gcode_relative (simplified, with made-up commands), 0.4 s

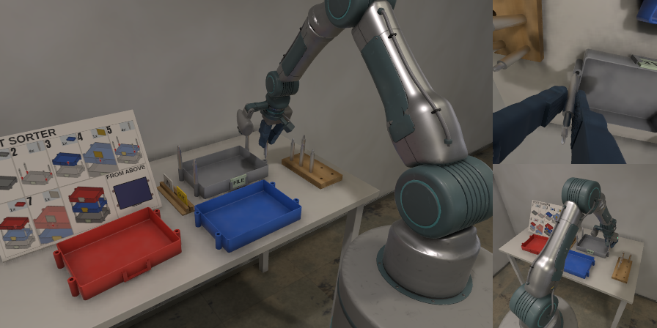R 694 85 895, 38 6 -92, -17 99 -1, 13. Camera -382 499 1465, 83 -27 -49, -31 -95 0

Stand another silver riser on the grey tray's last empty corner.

G91 G1 X-0.1 Y1.2 Z-7.7 A0.0 B0.0 C0.0 S0.0
